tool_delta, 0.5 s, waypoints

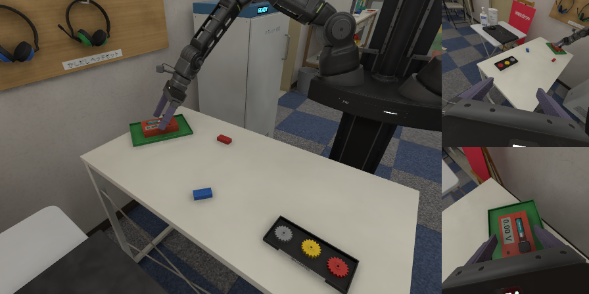R -238 439 799, -52 82 -22, -39 0 92, 94. L 530 223 353, -78 62 2, 2 0 100, 110. Camera 1204, 0 58 82, 100 1 0

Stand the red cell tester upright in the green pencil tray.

R507491409500500500500 L500500500
